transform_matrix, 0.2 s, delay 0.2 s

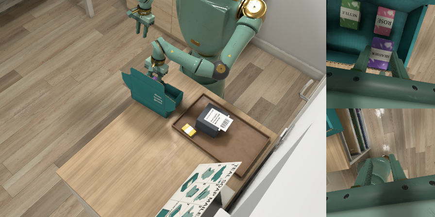R 369 -204 979, 21 0 -98, 0 -100 0, 36. L 509 0 876, 25 2 -97, 8 -100 0, 41. Base. Camera 1219 616 2061, -43 -34 -84, -64 77 2
right matrix: 0.978 0.003 0.207 0.369 0.003 -1.000 0.000 -0.204 0.207 0.001 -0.978 0.979; gripper: 0.036
left matrix: 0.966 0.076 0.249 0.509 0.074 -0.997 0.017 0.000 0.249 0.002 -0.968 0.876; gripper: 0.041
base: 0.000 0.000 0.000

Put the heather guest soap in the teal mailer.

right matrix: 0.978 0.003 0.208 0.369 0.003 -1.000 0.000 -0.204 0.208 0.001 -0.978 0.979
left matrix: 0.965 0.075 0.252 0.510 0.073 -0.997 0.016 0.000 0.252 0.003 -0.968 0.829; gripper: 0.031
